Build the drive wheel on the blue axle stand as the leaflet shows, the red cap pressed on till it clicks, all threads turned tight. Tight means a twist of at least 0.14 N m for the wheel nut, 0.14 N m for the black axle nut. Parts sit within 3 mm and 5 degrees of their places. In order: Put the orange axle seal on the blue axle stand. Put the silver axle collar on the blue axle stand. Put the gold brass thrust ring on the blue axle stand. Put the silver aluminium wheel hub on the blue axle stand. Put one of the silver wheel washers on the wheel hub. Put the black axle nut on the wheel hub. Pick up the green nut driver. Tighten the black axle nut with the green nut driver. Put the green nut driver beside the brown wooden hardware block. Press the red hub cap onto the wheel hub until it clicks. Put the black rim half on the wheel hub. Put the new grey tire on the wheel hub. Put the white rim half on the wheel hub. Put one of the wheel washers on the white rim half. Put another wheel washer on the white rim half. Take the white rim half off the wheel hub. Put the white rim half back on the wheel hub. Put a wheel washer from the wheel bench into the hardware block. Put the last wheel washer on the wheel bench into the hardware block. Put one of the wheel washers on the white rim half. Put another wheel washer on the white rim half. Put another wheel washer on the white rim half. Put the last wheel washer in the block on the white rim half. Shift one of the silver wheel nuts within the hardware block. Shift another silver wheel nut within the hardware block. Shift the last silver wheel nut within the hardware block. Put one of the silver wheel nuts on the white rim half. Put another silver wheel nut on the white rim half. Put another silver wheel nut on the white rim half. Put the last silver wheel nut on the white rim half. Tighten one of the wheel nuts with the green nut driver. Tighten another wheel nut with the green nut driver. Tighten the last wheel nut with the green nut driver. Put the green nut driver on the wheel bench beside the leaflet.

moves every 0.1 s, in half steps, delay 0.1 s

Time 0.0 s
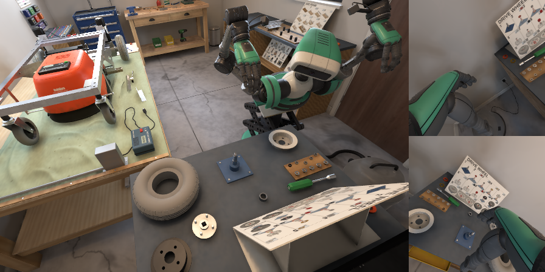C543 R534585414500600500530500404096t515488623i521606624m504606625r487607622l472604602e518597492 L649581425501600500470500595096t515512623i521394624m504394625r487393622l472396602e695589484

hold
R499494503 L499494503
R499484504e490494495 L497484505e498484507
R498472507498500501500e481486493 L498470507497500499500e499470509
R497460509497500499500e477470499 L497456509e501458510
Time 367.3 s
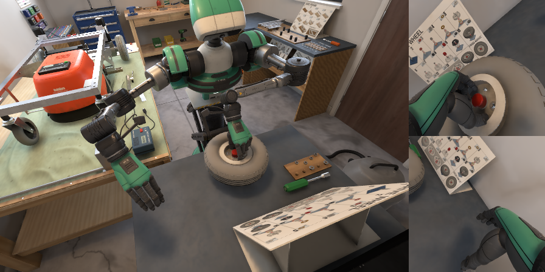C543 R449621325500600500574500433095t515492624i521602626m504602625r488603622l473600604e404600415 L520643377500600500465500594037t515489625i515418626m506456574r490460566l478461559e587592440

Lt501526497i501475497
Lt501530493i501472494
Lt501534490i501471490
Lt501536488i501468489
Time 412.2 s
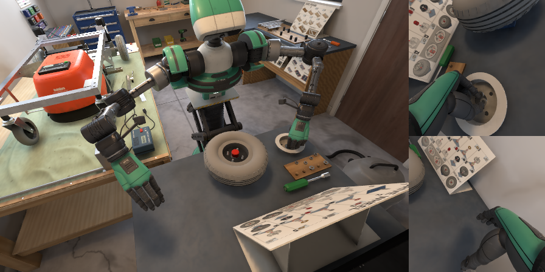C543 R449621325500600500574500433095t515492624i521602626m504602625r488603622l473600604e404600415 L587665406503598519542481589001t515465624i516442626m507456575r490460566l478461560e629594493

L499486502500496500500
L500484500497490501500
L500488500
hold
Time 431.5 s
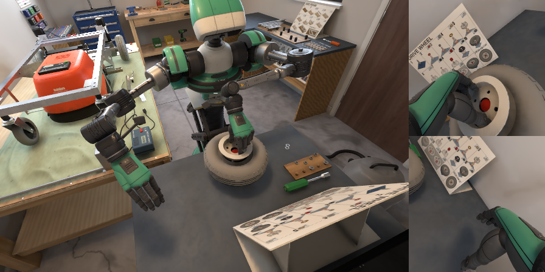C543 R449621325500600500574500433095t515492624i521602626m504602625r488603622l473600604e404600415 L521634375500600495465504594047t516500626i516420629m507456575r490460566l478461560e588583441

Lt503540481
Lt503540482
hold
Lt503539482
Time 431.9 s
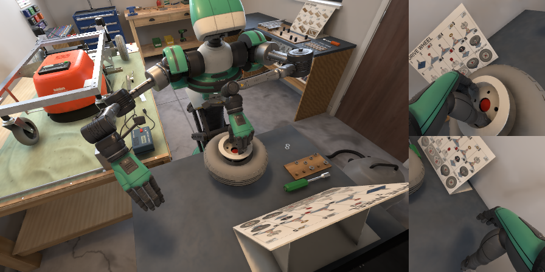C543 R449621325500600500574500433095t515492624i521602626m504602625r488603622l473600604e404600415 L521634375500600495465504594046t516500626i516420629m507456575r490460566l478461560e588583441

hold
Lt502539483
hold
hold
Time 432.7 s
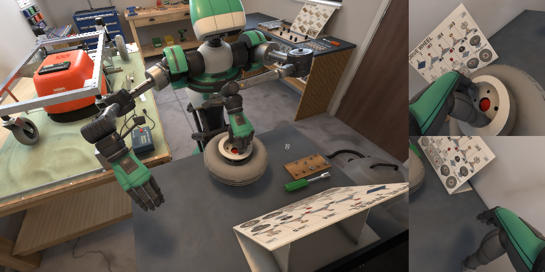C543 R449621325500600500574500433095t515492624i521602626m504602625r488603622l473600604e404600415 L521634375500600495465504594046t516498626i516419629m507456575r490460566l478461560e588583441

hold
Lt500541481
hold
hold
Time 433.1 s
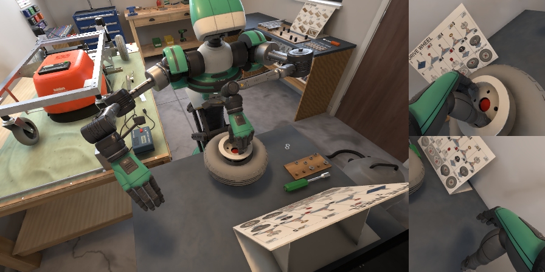C543 R449621325500600500574500433095t515492624i521602626m504602625r488603622l473600604e404600415 L521634375500600495465504594046t516499627i516419629m507456575r490460566l478461560e588583441

Li501447477
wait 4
Lt501540482
hold
L502500501i501447477
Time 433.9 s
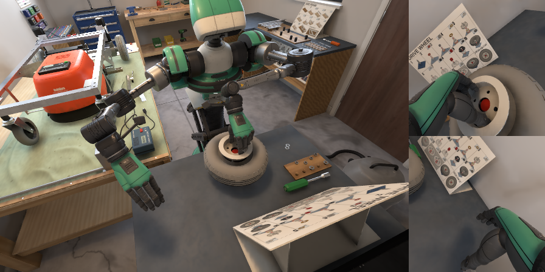C543 R449621325500600500574500433095t515492624i521602626m504602625r488603622l473600604e404600415 L521634375500600495465504594046t515499626i516419629m507456575r490460566l478461560e588583441

L502506501497500501500
L502512501
L502514501497502501500
L500510500
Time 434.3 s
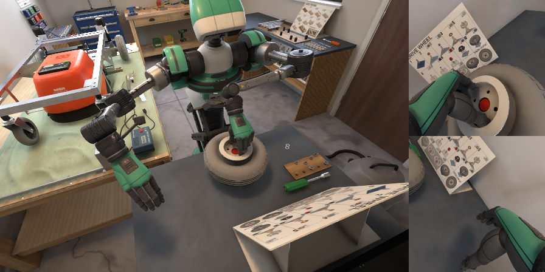C543 R449621325500600500574500433095t515492624i521602626m504602625r488603622l473600604e404600415 L521636375499600494465505594046t515499626i516419629m507456575r490460566l478461560e589584441

L500504500t501539483
hold
hold
Lt501539483
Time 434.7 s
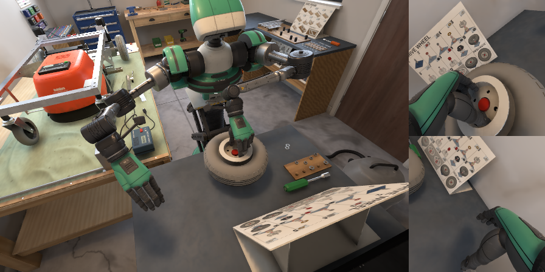C543 R449621325500600500574500433095t515492624i521602626m504602625r488603622l473600604e404600415 L521638375499600494466505594046t515498627i516419629m507456575r490460566l478461560e589585441

Li502447477
hold
hold
L501502503i501447477
L501508503i501447477
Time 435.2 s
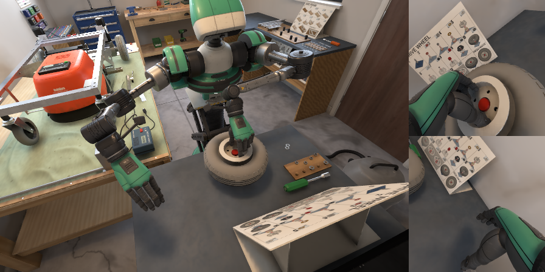C543 R449621325500600500574500433095t515492624i521602626m504602625r488603622l473600604e404600415 L521638375499600494466505594046t515498627i516419629m507456575r490460566l478461560e589585441

L501512503i501447477
L500510500i501447477
Lt501540482i501447477
Li501447477
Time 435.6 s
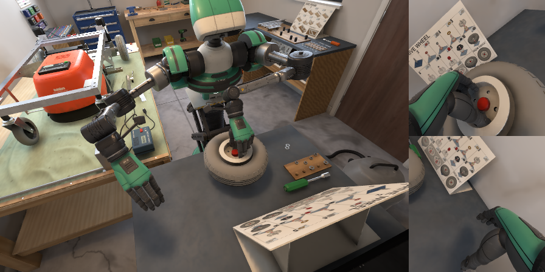C543 R449621325500600500574500433095t515492624i521602626m504602625r488603622l473600604e404600415 L521639375499600493466506594046t515499626i516419629m507456575r490460566l478461560e590586441

hold
hold
hold
hold
hold
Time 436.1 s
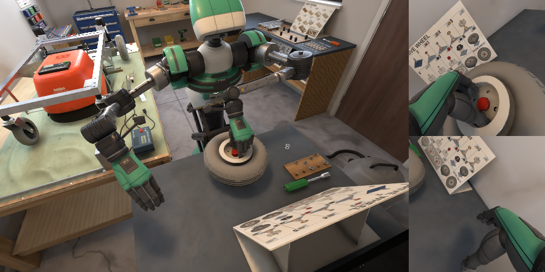C543 R449621325500600500574500433095t515492624i521602626m504602625r488603622l473600604e404600415 L521639375499600493466506594046t515499626i516419629m507456575r490460566l478461560e589586441

Lt501539483
Lt501539483
L500496500
L502494501500496500500t502539483
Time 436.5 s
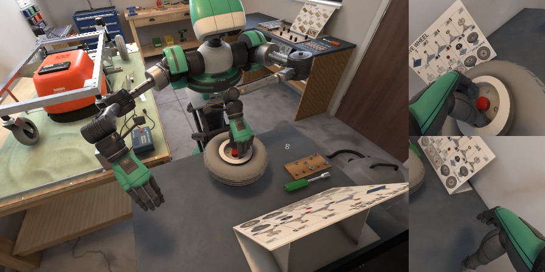C543 R449621325500600500574500433095t515492624i521602626m504602625r488603622l473600604e404600415 L521640375499600494466505594046t516498626i516419629m507456575r490460566l478461560e589586441

L503494499500492500500
L504496502500490500500t502540482
L503496503500492500500t501540482
L501496503500494500500
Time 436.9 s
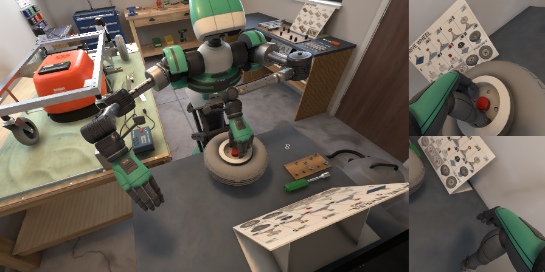C543 R449621325500600500574500433095t515492624i521602626m504602625r488603622l473600604e404600415 L521640375499600494461505592046t516499627i517419629m507456575r490460566l478461560e589586440

L500498504i500447477
L498498504i499447477
L495498502500500500500
L496498498500504500500
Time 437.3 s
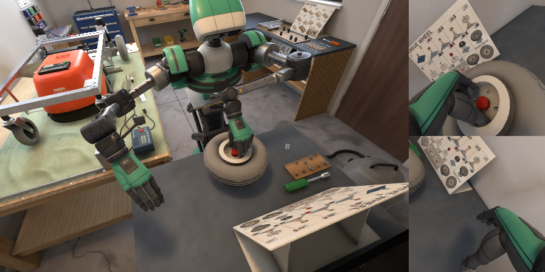C543 R449621325500600500574500433095t515492624i521602626m504602625r488603622l473600604e404600415 L521640376499600494460505591046t515498627i517418629m507456575r490460566l478461560e588586440

L497498497500506500500t501540483i498448477
L500496496500508500500i499448477
L502496495500508500500
L504496495500508500500t501539483i501447477
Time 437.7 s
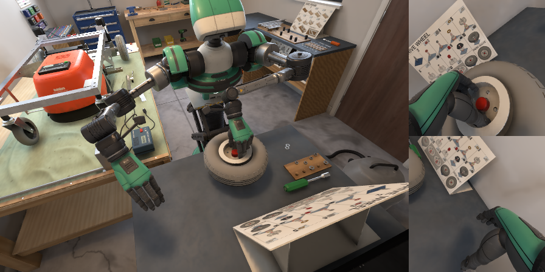C543 R449621325500600500574500433095t515492624i521602626m504602625r488603622l473600604e404600415 L521640375499600494465505593046t515498626i515419629m507456575r490460566l478461560e588586440

L507498499500508500500t500540483i501447477
L509498500498508499500
L508498501497508501500t499539482i501446477
L505498502500506500500t498540482i501446477
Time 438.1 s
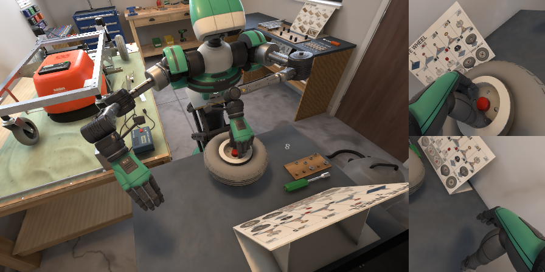C543 R449621325500600500574500433095t515492624i521602626m504602625r488603622l473600604e404600415 L521640375499600494470505595046t517499626i516420629m507456575r490460566l478461560e590586441

L505498504500504500500i501446477
L502498505i501446477
L498498504500500500500
L497498501500498500500e495492498
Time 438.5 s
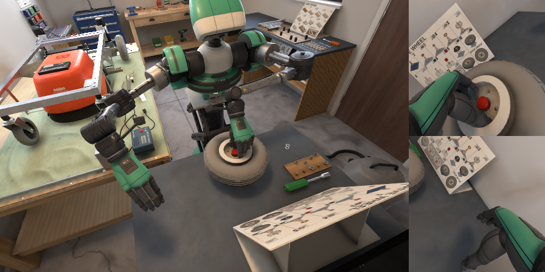C543 R449621325500600500574500433095t515492624i521602626m504602625r488603622l473600604e404600415 L521640375498600494471505596046t518499626i516419629m507456575r490460566l478461560e592587442

L497498501500496500500
L500498500500494500500t498541481
L502498501501492498500
Li502446477
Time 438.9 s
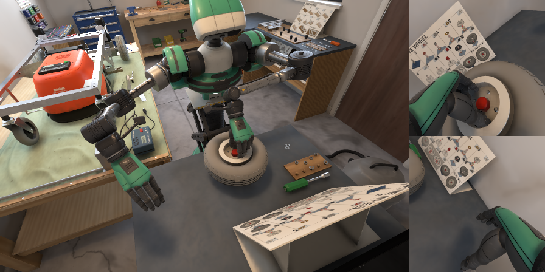C543 R449621325500600500574500433095t515492624i521602626m504602625r488603622l473600604e404600415 L521640375498600494467505594046t515499626i516420629m507456575r490460566l478461560e590586441

L502496501500498500500
Lt501541481
hold
Lt501541481
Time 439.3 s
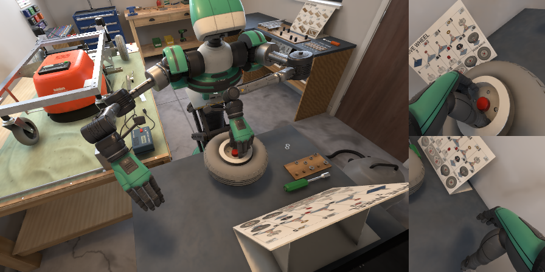C543 R449621325500600500574500433095t515492624i521602626m504602625r488603622l473600604e404600415 L522640375499600494466505594046t515499626i516419629m507456575r490460566l478461560e589586441

Lt501541481
Lt502541481i501446477
Lt502541482
L499504502i501446477
L499512502t502541482
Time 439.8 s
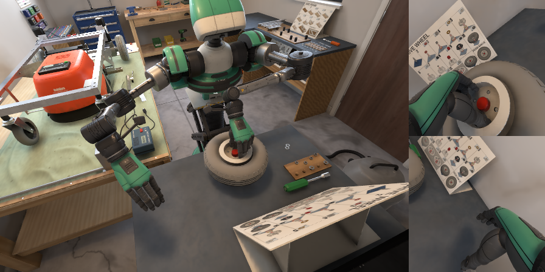C543 R449621325500600500574500433095t515492624i521602626m504602625r488603622l473600604e404600415 L522640375499600494466505594046t516499626i516419629m507456575r490460566l478461560e590586441

L500516500t502541481
L500512500t502542481
L500506500i500446477
Lt502542480
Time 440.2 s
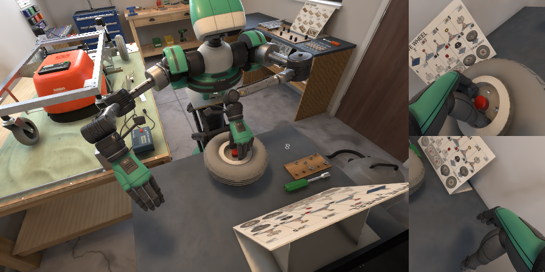C543 R449621325500600500574500433095t515492624i521602626m504602625r488603622l473600604e404600415 L521643375499600494466506594046t516499626i516420629m507456575r490460566l478461560e589587441

Lt502542480
hold
Lt503542480i501446477
Li501446477
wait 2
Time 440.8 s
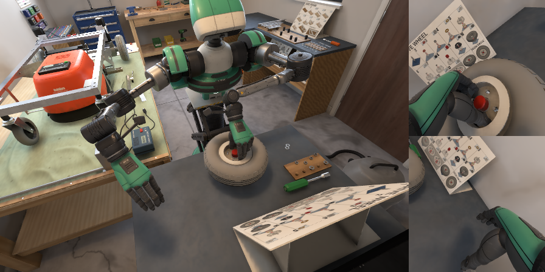C543 R449621325500600500574500433095t515492624i521602626m504602625r488603622l473600604e404600415 L521643375499600493466506594046t516499626i516420629m507456575r490460566l478461560e589587441

L499502502t500516495i499473494
L498502504t499503497i499487496
L500500504t499499498i499492497
L500500504t500500498i500495497
Lt499497499i500500499
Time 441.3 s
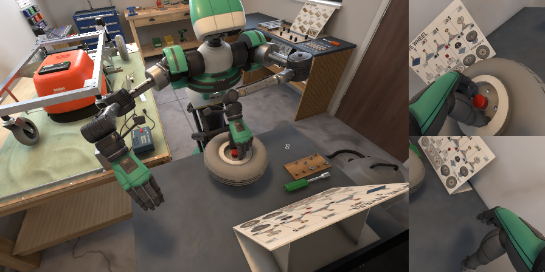C543 R449621325500600500574500433095t515492624i521602626m504602625r488603622l473600604e404600415 L521643376499600493466506594041t516493626i515418627m507456575r490460566l478461560e589587441

L498500505t500494499i500501499
L498500505t499493499i499504499
L498500505t499497500
Lt499501500i500501500
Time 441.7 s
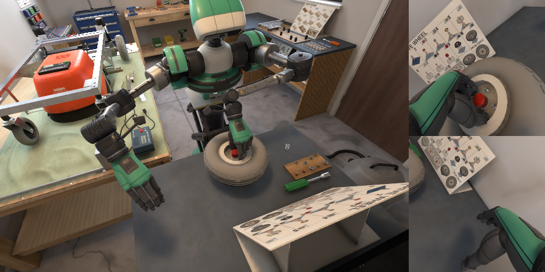C543 R449621325500600500574500433095t515492624i521602626m504602625r488603622l473600604e404600415 L521643377499600494466505594034t516486625i515419625m507456575r490460566l478461560e590587441

Lt501488498i502513499m500500498r500500498l500500498
Lt502476495i503524496m500500497r500500497l501500497
L500496500t502473494i503526494m500500497r500500497
L500484500t499510501i499490501m500500502r500500502l500500501
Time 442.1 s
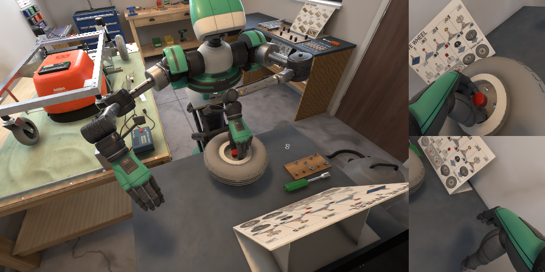C543 R449621325500600500574500433095t515492624i521602626m504602625r488603622l473600604e404600415 L521643377499600494466505594015t516474623i516432624m507456573r490460564l479461558e590587441

L499468502t498514502i498487502m500500502r500500502
L499452502t498515501i498486501m500500502r500500502l500500502
L499450502t499506500i499495500e502470505
L500450500t500499500i500501500e502470505
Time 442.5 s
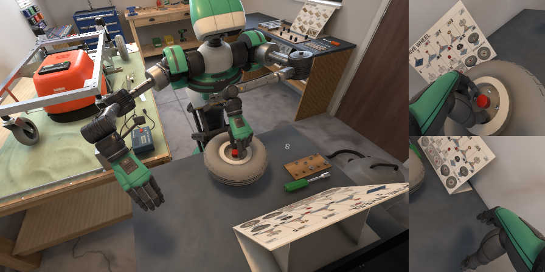C543 R449621325500600500574500433095t515492624i521602626m504602625r488603622l473600604e404600415 L521638377499600494466506594031t514485624i515421626m507456574r490460566l478461559e590585441

L500452500t501497500
L502472501
L500488500i500501500
hold
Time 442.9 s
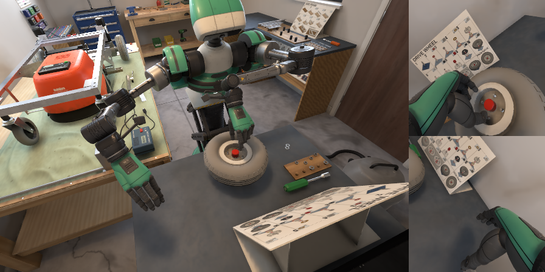C543 R449621325500600500574500433095t515492624i521602626m504602625r488603622l473600604e404600415 L521629377499600494466505594030t515484624i515422626m507456574r490460566l479461559e590580442

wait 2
Lt500503501i500496501
Lt500512501i500487501
Lt500521500i500478499
Lt500523498i500478497
